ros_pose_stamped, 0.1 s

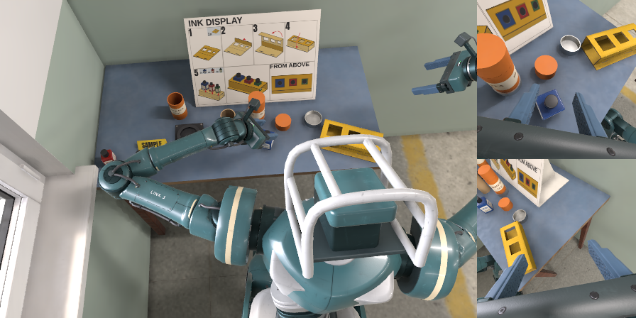R 563 -232 225, 25 62 -74, 93 -36 1, 90. L 399 187 101, 51 -48 -71, -69 -73 0, 51. Base. Camera -170 132 1094, 41 11 -90, 18 -98 -4
right_pose: {position: {x: 0.5628, y: -0.2321, z: 0.2247}, orientation: {x: -0.770, y: -0.528, z: -0.297, w: 0.200}}
right_gripper: {position: 0.0904}
left_pose: {position: {x: 0.3987, y: 0.1874, z: 0.1006}, orientation: {x: 0.859, y: -0.342, z: 0.355, w: 0.140}}
left_gripper: {position: 0.0509}
base: {forward: 0.0000, left: 0.0000, turn_left: 0.000}

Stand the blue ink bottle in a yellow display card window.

right_pose: {position: {x: 0.5629, y: -0.2320, z: 0.2246}, orientation: {x: -0.770, y: -0.528, z: -0.297, w: 0.200}}
left_pose: {position: {x: 0.4010, y: 0.1895, z: 0.0982}, orientation: {x: 0.860, y: -0.339, z: 0.355, w: 0.138}}
base: {forward: -0.0001, left: 0.0000, turn_left: 0.000}
